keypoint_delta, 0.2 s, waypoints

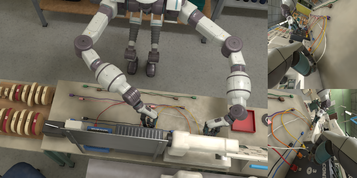R 111 1632 500, -5 82 -57, 99 -5 -15, 1, tips 23 43 153, 24 72 155, 9 56 78. L 498 1708 460, -13 81 -57, 99 10 -8, 0, tips 22 -43 153, 27 -73 155, 9 -54 80. Base. Camera 1757, 1 91 42, 100 -1 0

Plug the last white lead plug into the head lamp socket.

R498506492503500500494501501t501524492i504477491m500500500 L498501493500500501500500501t503475491i502525489m500499499 B500500500
